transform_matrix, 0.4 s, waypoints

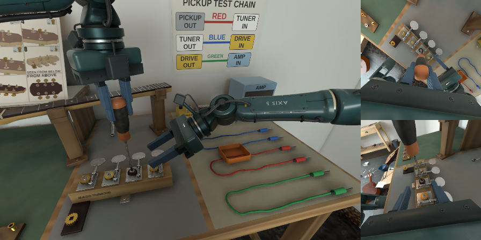R 434 -22 100, 0 86 -50, 100 0 0, 54. L 434 38 228, 0 -1 -100, 51 -86 1, 28. Base. Camera 117 -20 375, 85 -19 -49, -22 -97 0
right matrix: -0.003 1.000 0.004 0.434 0.503 -0.002 0.864 -0.022 0.864 0.005 -0.503 0.100; gripper: 0.054
left matrix: 0.860 0.511 0.002 0.434 0.511 -0.860 -0.007 0.038 -0.002 0.007 -1.000 0.228; gripper: 0.028
base: 0.000 0.000 0.000

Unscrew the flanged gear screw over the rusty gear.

right matrix: -0.003 1.000 0.004 0.435 0.503 -0.002 0.865 -0.022 0.865 0.004 -0.503 0.101
left matrix: 0.041 0.999 0.007 0.435 0.999 -0.041 -0.005 0.037 -0.004 0.007 -1.000 0.226; gripper: 0.000
